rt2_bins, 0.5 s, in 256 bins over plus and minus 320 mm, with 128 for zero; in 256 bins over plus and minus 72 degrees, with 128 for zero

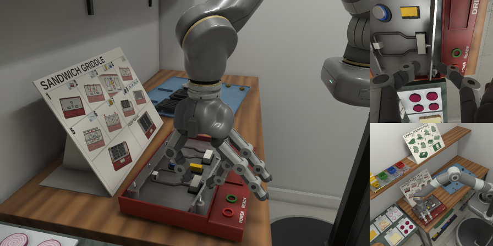R 472 494 954, -3 0 -100, -99 14 3, 31, tips 0 -35 176, 30 124 157, 0 20 178, -30 124 157. Base. Camera 403 980 1301, 20 -89 -42, -97 -23 3

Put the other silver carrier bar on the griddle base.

0 128 131 128 128 128 127 242 128 132 128 128 128 128 128 126 127 128 127 129 128 128 128
